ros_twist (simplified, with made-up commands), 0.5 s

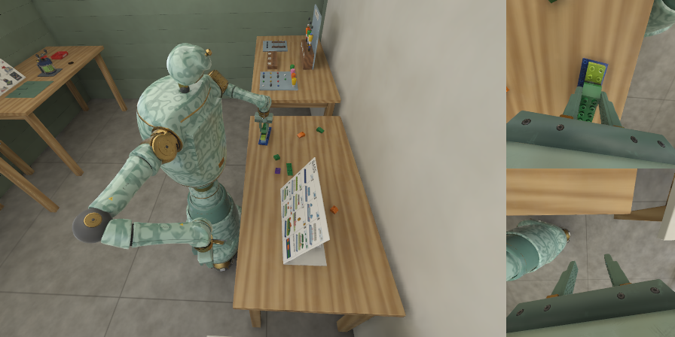R 283 -432 178, 0 -1 -100, 48 -88 1, 50. L 225 472 92, 1 -1 -100, -99 -13 -1, 31. Base. Camera 582 -706 1087, -24 62 -74, 95 32 -3

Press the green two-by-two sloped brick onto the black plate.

right_twist: {linear: {x: 0.000, y: 0.000, z: 0.000}, angular: {x: 0.00, y: 0.00, z: 0.00}}
right_gripper: {position: 0.050}
left_twist: {linear: {x: -0.001, y: 0.000, z: -0.020}, angular: {x: 0.00, y: 0.00, z: 0.00}}
left_gripper: {position: 0.021}
cmd_vel: {linear: {x: 0.000, y: 0.000}, angular: {z: 0.000}}
